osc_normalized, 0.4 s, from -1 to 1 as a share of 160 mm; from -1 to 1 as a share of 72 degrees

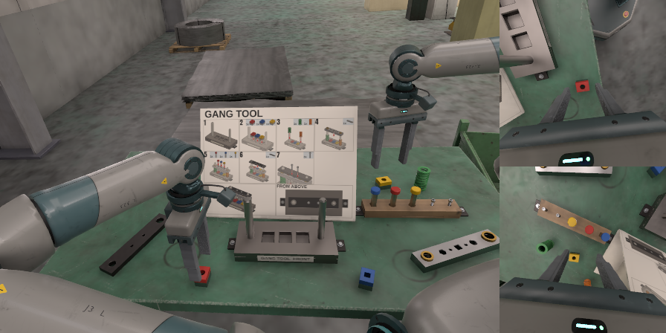R 586 -185 985, -1 0 -100, 8 100 0, 68. L 456 352 922, 0 1 -100, -91 42 1, 63. Base. Camera -66 335 1485, 82 -18 -54, -25 -97 -7

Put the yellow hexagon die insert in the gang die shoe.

[0.176, -0.116, -0.236, 0.002, 0.000, -0.009, 0.00, 0.001, 0.003, -0.002, 0.000, 0.000, 0.000, 0.02, 0.000, 0.000, 0.000]
